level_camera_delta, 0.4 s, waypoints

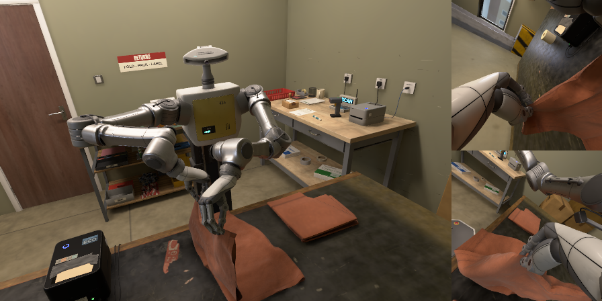R -133 517 732, 0 100 0, 94 0 33, 0, tips 18 46 133, 26 60 136, 6 59 135, -11 53 131. L -57 491 543, 13 88 -45, 82 16 56, 0, tips 18 -46 132, 25 -60 135, 6 -59 134, -11 -56 131. Base. Camera 768, -3 42 91, 100 8 0

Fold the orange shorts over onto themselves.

R500500500t501513495i498489496m500495498r500500500 L499500500t500491496i499508497m500502499r500499499 B500500500
